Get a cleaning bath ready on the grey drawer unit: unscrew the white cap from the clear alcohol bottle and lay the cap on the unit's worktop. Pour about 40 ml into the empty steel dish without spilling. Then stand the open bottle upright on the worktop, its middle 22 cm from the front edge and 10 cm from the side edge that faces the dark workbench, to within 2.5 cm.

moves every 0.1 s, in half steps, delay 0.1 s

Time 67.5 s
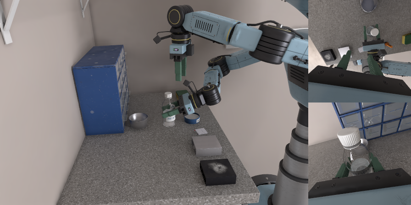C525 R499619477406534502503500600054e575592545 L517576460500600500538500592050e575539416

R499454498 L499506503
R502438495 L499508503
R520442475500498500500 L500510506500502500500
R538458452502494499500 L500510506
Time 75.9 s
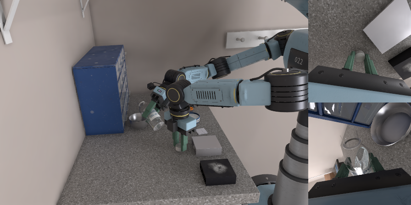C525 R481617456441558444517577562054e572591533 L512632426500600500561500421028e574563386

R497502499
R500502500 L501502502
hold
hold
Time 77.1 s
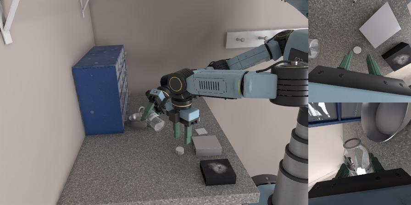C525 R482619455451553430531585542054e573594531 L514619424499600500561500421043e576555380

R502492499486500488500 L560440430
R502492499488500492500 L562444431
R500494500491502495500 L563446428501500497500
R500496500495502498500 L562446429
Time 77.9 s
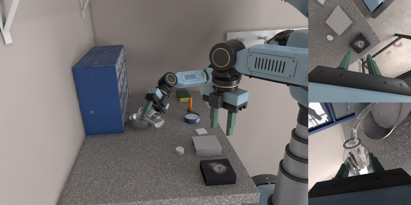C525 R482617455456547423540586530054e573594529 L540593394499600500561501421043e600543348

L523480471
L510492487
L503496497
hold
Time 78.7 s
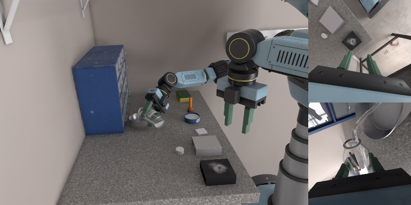C525 R482617455456547423540586530054e573594529 L545588387500600500561500421043e606542343

hold
hold
hold
hold
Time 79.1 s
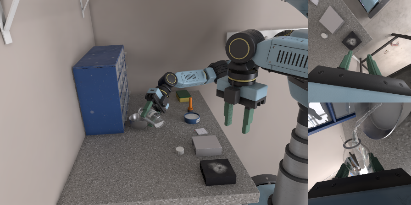C525 R482617455456547424540586530054e573594529 L545588387500600500561500421043e606542343

hold
hold
hold
R500500500506500504500
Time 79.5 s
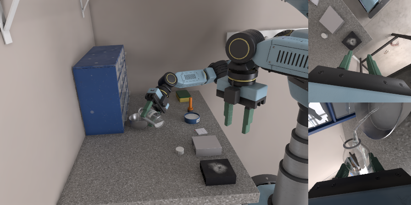C525 R482617455456547424540586530054e573594529 L545588387500600500561500421043e606542343

R498502501513500510500
R499504503522500517500
R498506505531500524500
R495502509538500530500
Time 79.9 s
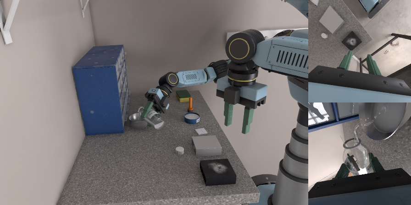C525 R482617455454550427536586536054e573594530 L545588387500600500561500421043e606542343

R493496509541498531500
R494488502542498533500e490476508
R499484492540496533500
R511482463534486536500
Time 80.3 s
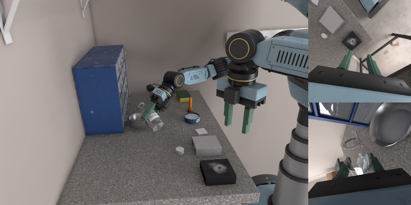C525 R480617456440558445514576564054e572590533 L545588387500600500561500421043e606542343

R521484431528478536500
R530486410526472537500
R536486399523470536500
R537486396521468535500
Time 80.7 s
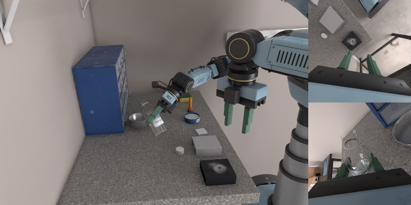C525 R484614443432552448484558580054e571588528 L545588387500600500561500421043e606542343

R536486394522468537500
R534486395522468537500
R537486396522468537500
R538486398522468537500
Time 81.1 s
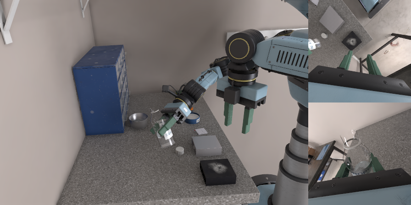C525 R492611419433543440452536580054e571586515 L545588387500600500561500421043e606542343

R538490398521468535500
R534510410519472531500
R529532428515478526500
R516544461508488514500
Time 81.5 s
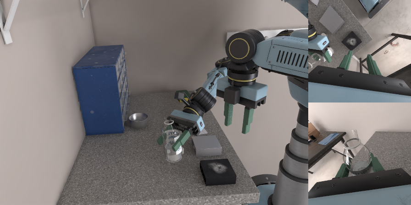C525 R499609400437536432430511571054e574582499 L545588387500600500561500421043e606542343

R506544489503496503500
R501532502
R500520500
R500510500
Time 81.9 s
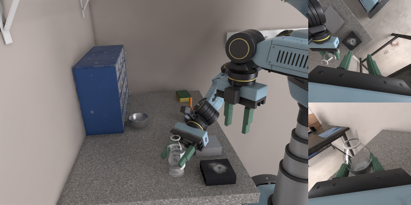C525 R502619392439535429424500565054e577585492 L545588387500600500561500421043e606542343

hold
hold
hold
hold
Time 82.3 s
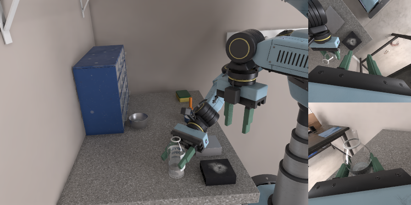C525 R502619392439535429424500565054e578586492 L545588387500600500561500421043e606542343

hold
hold
hold
hold
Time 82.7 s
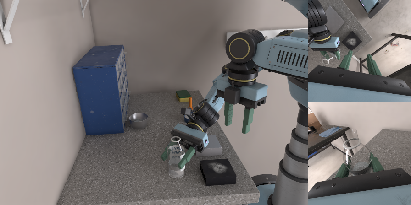C525 R502619392439534429424500565054e578586492 L545588387500600500561500421043e606542343

hold
R499506503499500498531
hold
hold
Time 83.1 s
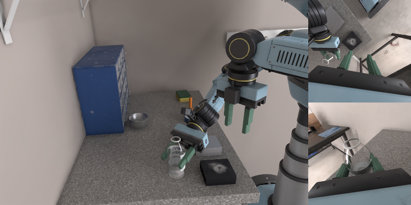C525 R503620392439535429424500565059e578586492 L545588387500600500561500421043e606542343

R500500500
R503498501500500500505
R508496510
R517492521500500500510
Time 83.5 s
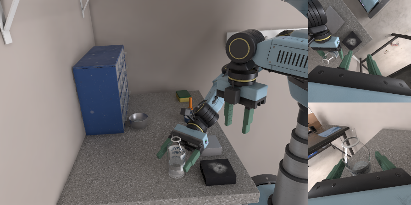C525 R503620392439535429424500565090e578586492 L545588387500600500561500421043e606542343

R533476538
R546462553
R547448556e479506591
R545440551e484494576
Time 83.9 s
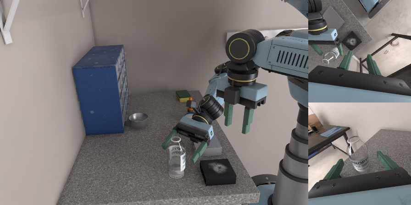C525 R509615400439534429424500565100e573590508 L545588387500600500561500421043e606542343

R534450536e489488552
R520468522502500499500e493488531
R508484510
R503494503
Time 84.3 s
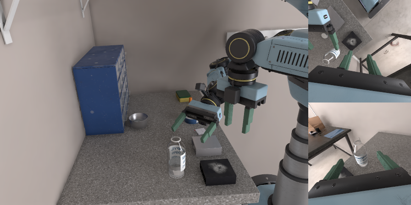C525 R517604409439535429424500565100e571588520 L545588387500600500561500421043e606542343

hold
hold
hold
hold
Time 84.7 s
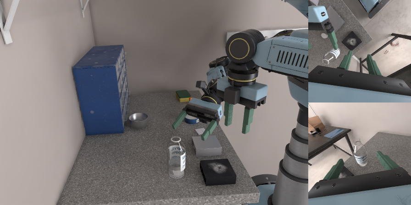C525 R517604410439535429424500565100e571588521 L545588387500600500561500421043e606542343

hold
hold
hold
hold
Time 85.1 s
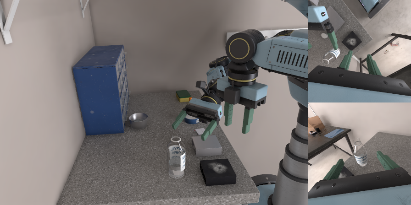C525 R517604409439535429424500565100e571588521 L545588387500600500561500421043e606542343

hold
hold
hold
hold
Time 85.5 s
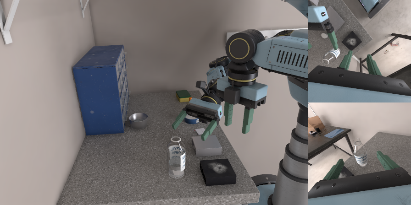C525 R517604409439535429424500565100e571588521 L545588387500600500561500421043e606542343

hold
hold
hold
hold
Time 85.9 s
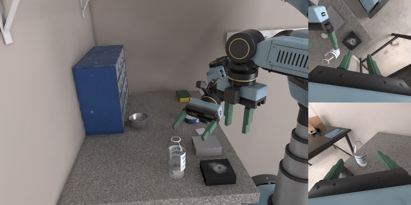C525 R517604409439535429424500565100e571588521 L545588387500600500561500421043e606542343

done
